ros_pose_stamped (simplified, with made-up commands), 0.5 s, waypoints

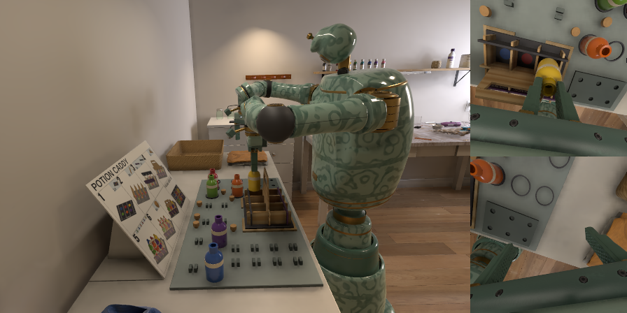R 414 -214 205, 0 0 -100, 57 -82 0, 110. L 397 58 168, 0 0 -100, -1 -100 0, 22. Base. Camera 470 970 496, -1 -95 -30, -100 1 -3
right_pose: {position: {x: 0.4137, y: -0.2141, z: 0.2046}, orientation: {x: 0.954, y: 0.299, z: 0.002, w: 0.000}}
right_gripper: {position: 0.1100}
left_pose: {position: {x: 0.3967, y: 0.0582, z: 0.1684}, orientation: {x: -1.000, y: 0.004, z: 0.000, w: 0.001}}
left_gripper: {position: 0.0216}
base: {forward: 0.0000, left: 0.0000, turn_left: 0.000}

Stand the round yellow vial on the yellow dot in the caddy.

right_pose: {position: {x: 0.4133, y: -0.2139, z: 0.2049}, orientation: {x: 0.954, y: 0.299, z: 0.002, w: 0.000}}
left_pose: {position: {x: 0.3885, y: 0.0599, z: 0.1384}, orientation: {x: -1.000, y: 0.006, z: 0.000, w: 0.001}}
left_gripper: {position: 0.0006}
base: {forward: 0.0002, left: -0.0001, turn_left: 0.000}
